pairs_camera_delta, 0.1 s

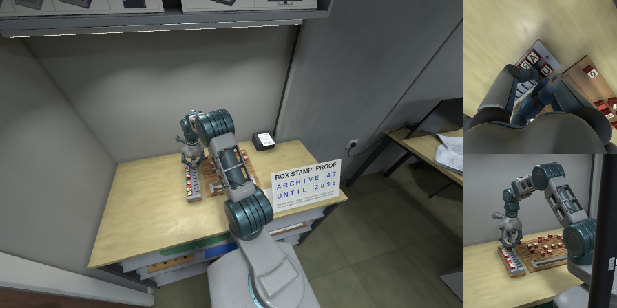R -209 59 917, -11 72 69, 96 -11 26, 13, tips 0 -15 157, -23 0 97, 0 17 157, 15 0 128. Base. Camera 752, 0 -70 -71

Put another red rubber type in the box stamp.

position x=+0 y=+2 z=+2 grip=-13 thumb thumb_x=+0 thumb_y=+4 thumb_z=-2 index index_x=-1 index_y=+0 index_z=+2 middle middle_x=+0 middle_y=-8 middle_z=-3 ring ring_x=+3 ring_y=+0 ring_z=-3 | base forward=+0 left=+0 turn_left=+0.0
